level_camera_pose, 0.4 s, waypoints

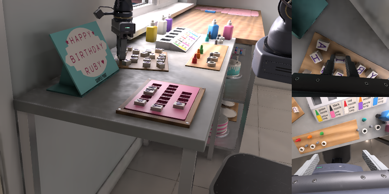R 327 52 1337, 0 100 0, 48 0 88, 110. L -70 295 1082, 0 100 0, -37 0 93, 25. Camera 322, 2 39 92, 100 -6 0
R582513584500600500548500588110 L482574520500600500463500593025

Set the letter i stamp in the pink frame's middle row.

L483572521500600500463500593016
